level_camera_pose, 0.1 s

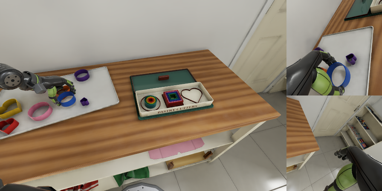R 529 244 142, 0 100 1, 63 -1 78, 96, tips 15 -12 123, 21 106 124, 4 106 125, -13 107 122, -28 104 102. L -351 451 393, 0 100 0, -42 0 -91, 63, tips 15 -8 124, 24 -86 126, 7 -86 125, -10 -40 59, -21 -39 53. Base. Head 10 48. Camera 515, 0 75 67, 100 0 0
R632561285500600501563499578096t500500500i500500500m500500500r500500500l500500500 L412613348500600500458500409063t500500500i500500500m500500500r500500500l500500500 B500500500 E500500

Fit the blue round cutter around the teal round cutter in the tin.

L414606348500600500458500409048t501488499i499507500m500507499r500499498l500500499
